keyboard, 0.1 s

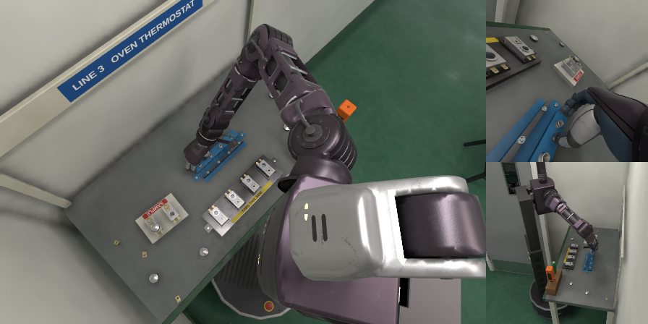R -83 969 318, 0 100 0, -69 0 -72, 37, tips 13 15 105, 20 64 105, 6 64 105, -8 34 55, -18 33 50. Base. Camera 1824, 6 95 32, 100 -6 0

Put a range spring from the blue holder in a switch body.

> f2 x8 thumb 0 3 0 index 0 -2 0 middle 0 -2 0
